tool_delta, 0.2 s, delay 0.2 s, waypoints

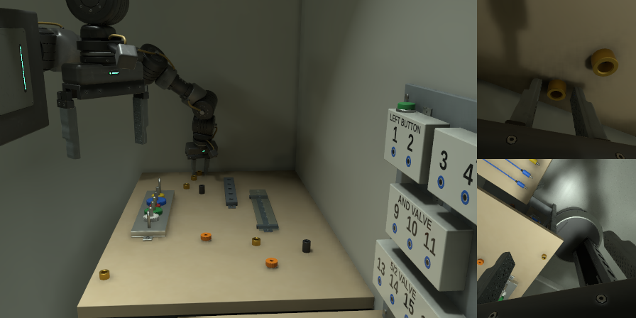R -198 161 671, 0 100 0, -64 0 -77, 110. L -146 499 1631, -12 94 32, -94 0 -34, 37. Base. Camera 517, 0 27 96, 100 0 0

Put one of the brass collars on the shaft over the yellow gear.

R500500500500500500500 L500500501500500499464 B500500501
